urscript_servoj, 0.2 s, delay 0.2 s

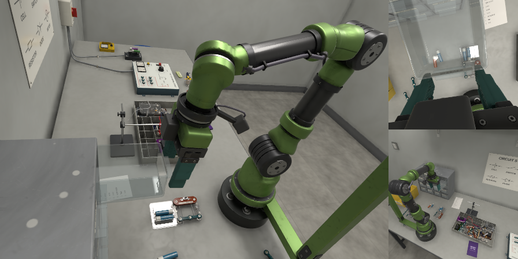R joints 3 -15 12 118 -21 82 -15, 280 56 265, 14 0 -99, 0 -100 0, 67. Camera 399 370 622, -33 -72 -61, -94 27 19
servoj([0.0476, -0.2698, 0.2146, 2.0585, -0.3712, 1.4267, -0.2531])
rq_move(72)

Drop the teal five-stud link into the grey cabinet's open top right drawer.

servoj([0.0428, -0.3903, 0.1864, 2.1564, -0.3676, 1.4583, -0.2925])
